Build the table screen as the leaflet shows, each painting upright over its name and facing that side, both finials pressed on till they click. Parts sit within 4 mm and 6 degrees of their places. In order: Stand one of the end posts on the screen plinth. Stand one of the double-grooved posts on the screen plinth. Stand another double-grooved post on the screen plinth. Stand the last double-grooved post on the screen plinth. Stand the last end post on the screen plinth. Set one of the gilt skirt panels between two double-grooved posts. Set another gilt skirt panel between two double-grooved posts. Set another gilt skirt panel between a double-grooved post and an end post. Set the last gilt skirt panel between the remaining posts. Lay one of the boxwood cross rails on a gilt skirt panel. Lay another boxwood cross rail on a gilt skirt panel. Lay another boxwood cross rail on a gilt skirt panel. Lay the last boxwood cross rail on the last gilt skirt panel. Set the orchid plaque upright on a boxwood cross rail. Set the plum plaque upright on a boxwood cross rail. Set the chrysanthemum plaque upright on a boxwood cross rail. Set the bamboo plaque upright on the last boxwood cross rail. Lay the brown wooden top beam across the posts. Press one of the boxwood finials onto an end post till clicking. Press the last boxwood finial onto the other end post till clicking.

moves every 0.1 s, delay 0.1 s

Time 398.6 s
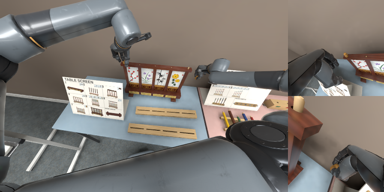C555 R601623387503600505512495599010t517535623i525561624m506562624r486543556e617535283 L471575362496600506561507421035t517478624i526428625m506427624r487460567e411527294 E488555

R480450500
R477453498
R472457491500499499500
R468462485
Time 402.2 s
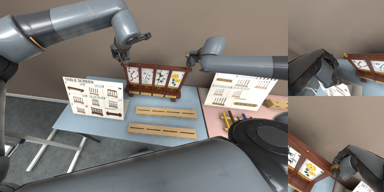C555 R572596378505599509514491599010t517535622i525561624m506562624r486543556e618527278 L471575362496600506561507421035t517478624i526428625m506427624r487460567e411527294 E488555

R501515500t503521492
R501502502500500500500i499490497
hold
hold
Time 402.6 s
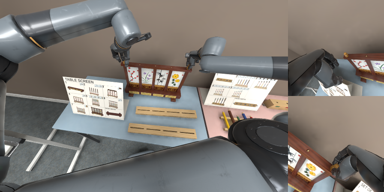C555 R572596378505599509514490599010t517536622i525561624m506562624r486543556e618527278 L471575362496600506561507421035t517478624i526428625m506427624r487460567e411527294 E488555

R500502500
hold
hold
hold
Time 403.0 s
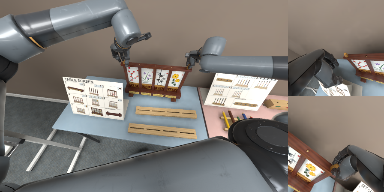C555 R572596378505599509514490599010t517536622i525561624m506562624r486543556e618527278 L471575362496600506561507421035t517478624i526428625m506427624r487460567e411527294 E488555

Rt503518493i499491496m500489495
Rt501509497i500495498m500495498
Rt500499500i500500501m500500501
Ri500501500m500501500
Rt500498500i500501500m500502500
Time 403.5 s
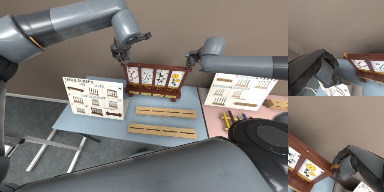C555 R572596378505599509514490599012t516534622i525562625m506563625r486543556e618527278 L471575362496600506561507421035t517478624i526428625m506427624r487460567e411527294 E488555

Rt500498500i500502499m500502499
Rt500497500i500503500m500503500
Rt500489501i501510501m500509500r500498504
Rt500487501i501511501m500510500r500499505
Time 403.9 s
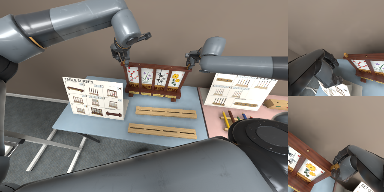C555 R572597378505599509514491599018t516531622i525565624m506566624r486543556e617527277 L471575362496600506561507421035t517478624i526428625m506427624r487460567e411527293 E488555

Rt500491501i501506500m500505500r500499505
Rt500497500i500501500r500499506
Rm500498500r500499505
Rr500499504
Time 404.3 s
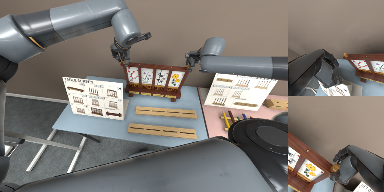C555 R572597378505599509514491599035t516521623i526573625m506573624r487541563e617527277 L471575362496600506561507421035t517478624i526428625m506427624r487460567e411527293 E488555

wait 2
Rr500500501
hold
R500496500
R500492500
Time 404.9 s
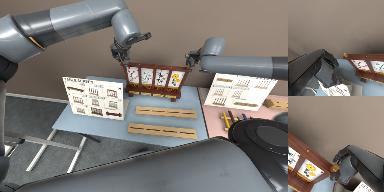C555 R572597378505599509514491599034t516521623i526572625m506572624r487540567e617527277 L471575362496600506561507421035t517478624i526428625m506427624r487460567e411527293 E488555

R504485498499500500500
R509477496497500500500
R518473492494500501500
R528472487491500501500
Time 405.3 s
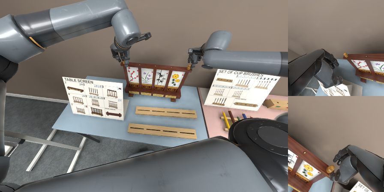C555 R574590377505600507514493599034t516521623i526572625m506572624r487540567e618525275 L471575362496600506561507421035t517478624i526428625m506427624r487460567e411527293 E488555

R534474485489500502500
R535478485487500502500
R528483488488500501500
R519488492491500501500
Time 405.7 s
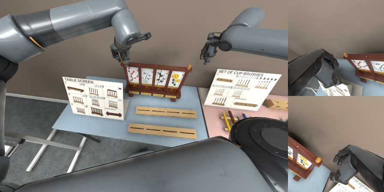C555 R590578370502599489514511598034t516521623i526572625m506572624r487540567e618520266 L471575362496600506561507421035t517478624i526428625m506427624r487460567e411527294 E488555

R510494495
R504497498
hold
R500500500
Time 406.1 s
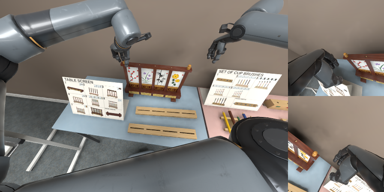C555 R594576368501599483514517598034t516521623i526572625m506572624r487540567e618520265 L471575362496600506561507421035t517478624i526428625m506427624r487460567e411527293 E488555

hold
R500500500499500500500
R500500500
hold
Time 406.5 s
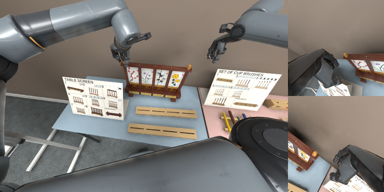C555 R594576368501598482514517597034t516521623i526572625m506572624r487540567e618520266 L471575362496600506561507421035t517478624i526428625m506427624r487460567e411527293 E488555

hold
hold
hold
hold
